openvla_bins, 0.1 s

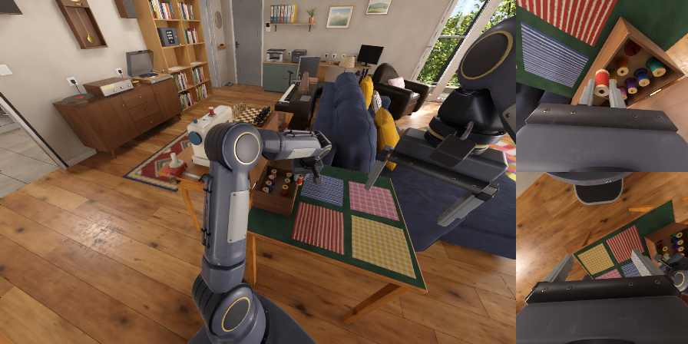R 275 51 323, 0 76 65, -72 -45 53, 110. L 180 23 741, -3 49 87, -100 6 -7, 25. Base. Head 44 40. Camera 686, 0 -76 -65

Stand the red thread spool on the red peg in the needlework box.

128 128 128 128 128 128 255 120 131 125 128 137 135 48 128 128 128 128 128
